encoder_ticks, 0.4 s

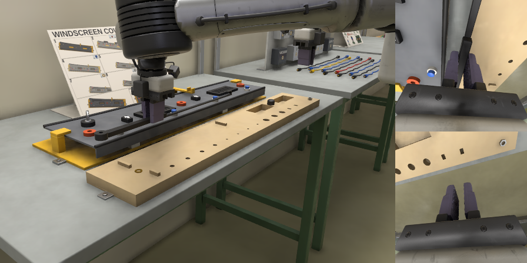R joints 77 55 -80 123 84 -94 67, 430 -240 154, 0 0 -100, 0 -100 0, 13. L joints 80 53 -94 97 83 -79 -41, 532 315 67, 0 0 -100, -100 -9 0, 13. Torso joints 373. Base. Camera -137 873 344, 64 -69 -34, -73 -69 2
2928,2679,1143,3447,3004,979,2806,13,2956,2656,977,3150,2989,1154,1586,13,373,0,0,2048

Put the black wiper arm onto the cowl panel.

2928,2680,1143,3446,3004,980,2806,13,2977,2479,991,2883,3026,1132,1492,0,373,0,0,2048
